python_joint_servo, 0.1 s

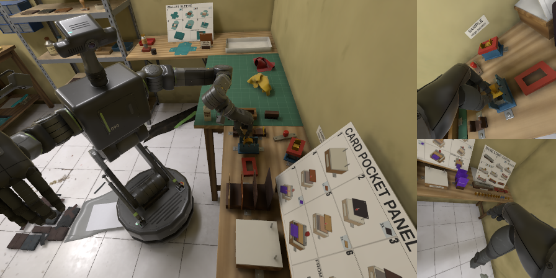R joints 122 54 -58 97 -95 113 -140, 455 -300 375, 0 0 -100, 100 0 0, 96, tips 15 -12 123, 21 106 124, 4 106 125, -13 107 122, -28 104 102. L joints 82 57 -65 119 45 -109 89, 504 312 89, 5 5 -100, -74 -66 -7, 0, tips 15 -41 124, 17 -54 125, 6 -45 63, -10 -43 56, -22 -42 51. Torso joints 196. Base. Camera 854 -226 710, -51 49 -71, 73 67 -7
right.servo_j([2.136, 0.942, -1.007, 1.690, -1.662, 1.965, -2.448])
right.gripper.move(0.096)
right.move_thumb(0.015, -0.012, 0.123)
right.move_index(0.021, 0.106, 0.124)
right.move_middle(0.004, 0.106, 0.125)
right.move_ring(-0.013, 0.107, 0.122)
right.move_little(-0.028, 0.104, 0.102)
left.servo_j([1.430, 0.990, -1.128, 2.072, 0.783, -1.896, 1.548])
left.gripper.move(0.000)
left.move_thumb(0.015, -0.041, 0.124)
left.move_index(0.017, -0.054, 0.125)
left.move_middle(0.006, -0.045, 0.063)
left.move_ring(-0.010, -0.043, 0.056)
left.move_little(-0.022, -0.042, 0.051)
torso.move(0.196)
base.move(0.000, 0.000, 0.000)

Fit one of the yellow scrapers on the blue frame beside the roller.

right.servo_j([2.133, 0.944, -1.007, 1.692, -1.662, 1.963, -2.448])
left.servo_j([1.435, 0.997, -1.160, 2.075, 0.781, -1.876, 1.567])
left.move_thumb(0.016, -0.050, 0.121)
left.move_index(0.018, -0.043, 0.121)
left.move_ring(-0.011, -0.044, 0.055)
left.move_little(-0.021, -0.041, 0.051)
